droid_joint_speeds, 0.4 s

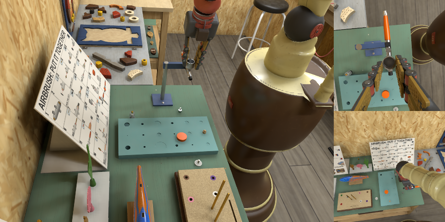R joints -20 -2 21 116 -15 51 -59, 434 91 224, 0 -22 -98, -100 1 0, 28. Torso joints 256. Base. Camera 634 854 713, -13 -72 -68, -99 9 10

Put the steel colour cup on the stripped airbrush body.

[0.00, 0.01, 0.01, 0.00, 0.00, -0.02, 0.01, 0.83, 0.000, 0.000, 0.000, 0.000]
